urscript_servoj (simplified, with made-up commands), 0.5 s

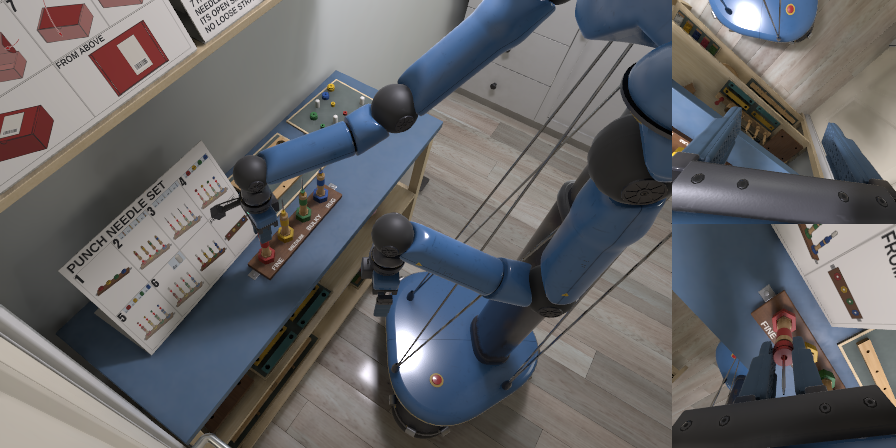R joints -21 43 39 0 -82 168, 625 -7 134, 0 0 -100, 54 -84 0, 22. L joints -11 -10 123 0 -113 11, 354 162 182, 0 0 -100, 0 100 0, 94. Torso joints 836. Base. Camera 471 628 1143, -2 -55 -84, -100 -1 3
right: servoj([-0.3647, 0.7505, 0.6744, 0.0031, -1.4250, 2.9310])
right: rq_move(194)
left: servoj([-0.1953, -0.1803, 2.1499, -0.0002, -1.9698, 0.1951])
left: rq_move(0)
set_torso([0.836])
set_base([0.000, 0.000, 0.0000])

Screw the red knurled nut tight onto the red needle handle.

right: servoj([-0.3654, 0.7510, 0.6742, -0.0030, -1.4274, 2.8131])
right: rq_move(154)
left: servoj([-0.1938, -0.1804, 2.1498, 0.0003, -1.9695, 0.1937])
